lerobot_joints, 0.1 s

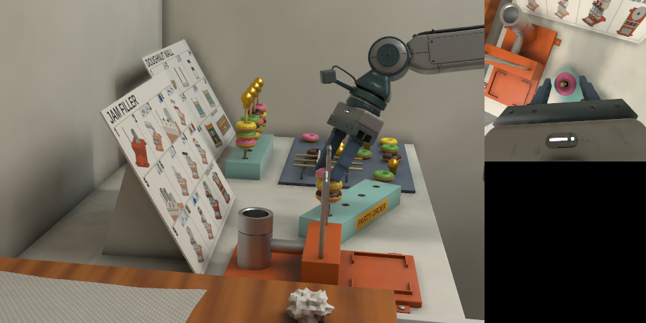R joints -73 67 -82 94 86 57 145, 643 286 123, 47 13 -87, 19 -98 -5, 56. Torso joints 520. Base. Camera 923 1522 485, -9 -96 -27, -100 9 2
{"j1.pos": -73.4, "j2.pos": 67.3, "j3.pos": -81.6, "j4.pos": 94.4, "j5.pos": 86.3, "j6.pos": 57.2, "j7.pos": 145.1, "grip.pos": 51, "t1.pos": 520.3, "forward.pos": 0.0, "left.pos": 0.0, "turn_left.pos": 0.0}

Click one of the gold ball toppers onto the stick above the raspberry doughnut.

{"j1.pos": -74.5, "j2.pos": 66.6, "j3.pos": -82.3, "j4.pos": 95.8, "j5.pos": 86.2, "j6.pos": 56.8, "j7.pos": 144.6, "grip.pos": 51, "t1.pos": 520.4, "forward.pos": -0.2, "left.pos": 0.0, "turn_left.pos": 0.0}
